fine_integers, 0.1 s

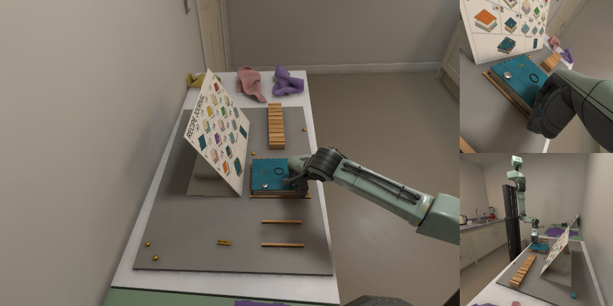R 428 -309 45, 1 -3 -100, 26 -96 3, 9, tips 22 34 128, 24 71 131, 8 53 89, -13 48 80. Base. Camera 499 372 817, 15 -73 -67, -99 -12 -8
42772,-30869,4501,30807,4131,134,866,2200,3432,12820,2402,7149,13067,780,5267,8910,-1329,4850,7960,0,0,0

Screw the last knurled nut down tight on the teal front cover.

42654,-30724,4429,31139,207,-21,0,2448,5443,11953,2758,5466,12000,780,5265,8513,-1329,4850,7561,1,0,2
